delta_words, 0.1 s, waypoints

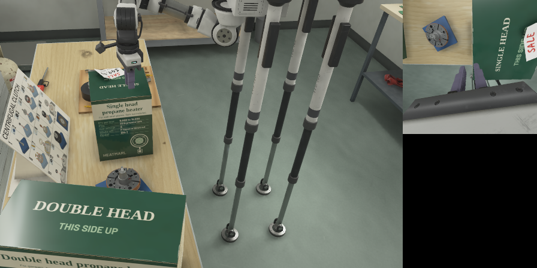R -198 687 1074, -1 100 -1, -46 1 89, 19. Base. Camera 1035, 4 64 77, 100 -6 0

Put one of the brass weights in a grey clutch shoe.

R left 6 down 1 away 76 ccw 1 B500500500
